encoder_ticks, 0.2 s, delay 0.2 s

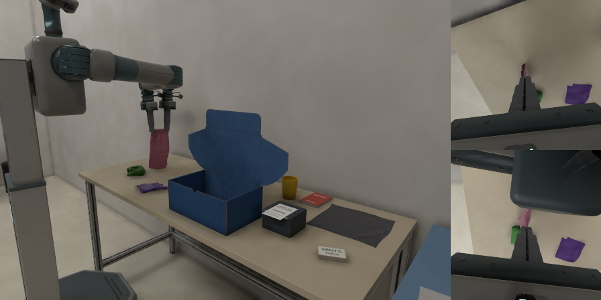R joints 84 -5 -96 86 81 -84 92, 537 169 247, 7 0 -100, 1 -100 0, 2. L joints 96 30 -113 91 99 -72 -122, 634 169 246, -7 0 -100, 0 -100 0, 3. Torso joints 877. Base. Camera -204 -1446 528, 61 76 -23, 78 -62 0
3009,1988,950,3024,2967,1095,3093,2,3141,2385,761,3083,3172,1233,660,3,877,0,0,2048

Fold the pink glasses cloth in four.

2979,2049,924,3075,2928,1126,3092,1,3108,2322,746,3044,3158,1265,696,1,877,0,0,2048
